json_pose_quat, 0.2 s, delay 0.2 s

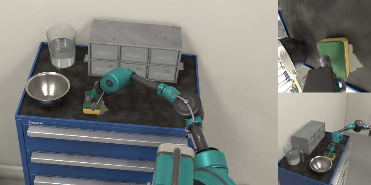R 689 -211 26, 56 23 -80, -54 -63 -56, 40. Camera -328 563 1212, 52 -53 -66, -67 -74 7
{"arm": {"position": [0.689, -0.211, 0.026], "rotation": [0.224, -0.874, 0.368, -0.223], "gripper": 0.040}}

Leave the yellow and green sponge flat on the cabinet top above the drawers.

{"arm": {"position": [0.656, -0.242, 0.022], "rotation": [0.202, -0.883, 0.372, -0.201]}}
